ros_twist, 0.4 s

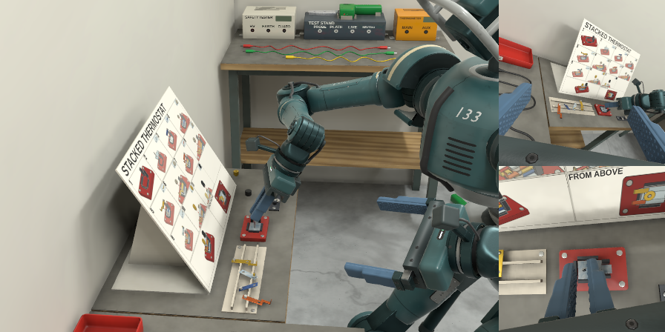R 458 -155 53, 49 -11 -87, -22 -98 0, 14. L 414 292 269, 60 -77 -23, -67 -64 37, 110. Base. Camera 757 943 754, -22 -86 -46, -96 26 -2

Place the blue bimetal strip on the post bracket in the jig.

right_twist: {linear: {x: 0.016, y: 0.044, z: 0.011}, angular: {x: -0.18, y: 0.04, z: 0.62}}
right_gripper: {position: 0.021}
left_twist: {linear: {x: 0.000, y: 0.000, z: 0.000}, angular: {x: 0.00, y: 0.00, z: 0.00}}
left_gripper: {position: 0.110}
cmd_vel: {linear: {x: 0.000, y: 0.000}, angular: {z: 0.000}}
